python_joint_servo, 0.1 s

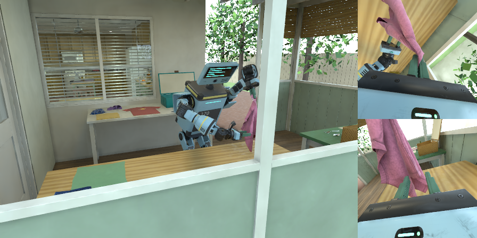R joints 122 35 -123 75 35 45 57, 640 -90 1002, 23 97 -9, 97 -24 -2, 40. L joints 153 4 -101 58 108 -76 153, 624 -26 1251, 49 -20 -85, 87 19 46, 3. Torso joints 412. Base. Camera 1728 -1318 1547, -82 50 -26, 53 85 -2
right.servo_j([2.123, 0.619, -2.147, 1.304, 0.604, 0.792, 1.003])
right.gripper.move(0.040)
left.servo_j([2.672, 0.062, -1.759, 1.009, 1.893, -1.325, 2.672])
left.gripper.move(0.003)
torso.move(0.412)
base.move(0.000, 0.000, 0.000)

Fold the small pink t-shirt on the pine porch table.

right.servo_j([2.113, 0.586, -2.129, 1.294, 0.611, 0.765, 1.002])
right.gripper.move(0.037)
left.servo_j([2.672, 0.062, -1.759, 1.009, 1.893, -1.325, 2.673])
left.gripper.move(0.000)
